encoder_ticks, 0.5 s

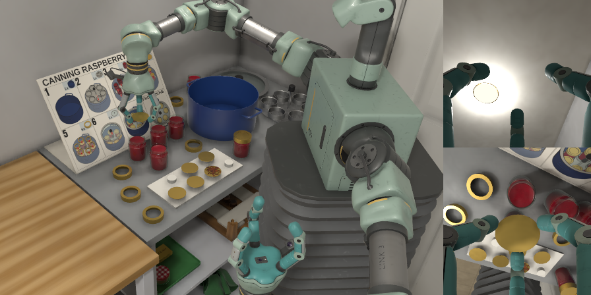R joints 108 43 -111 86 -107 99 -26, 552 -288 172, 0 0 -100, -81 -58 0, 50, tips 0 -33 146, 29 17 146, -28 17 147. L joints 44 77 -81 123 -3 152 -32, 299 389 394, 0 0 100, 13 -99 0, 72, tips 0 44 146, 38 -22 147, -38 -22 147. Torso joints 379. Base. Camera 441 919 926, -9 -81 -58, -100 8 6
3274,2533,783,3024,836,3171,1752,50,0,-33,146,29,17,146,-28,17,147,2549,2923,1123,3442,2008,3774,1682,72,0,44,146,38,-22,147,-38,-22,147,379,0,0,2048

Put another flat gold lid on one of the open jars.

3266,2527,774,2972,838,3166,1687,47,0,-32,146,27,16,147,-27,15,146,2548,2923,1124,3443,2007,3775,1681,72,0,44,146,38,-22,147,-38,-22,147,379,0,0,2048
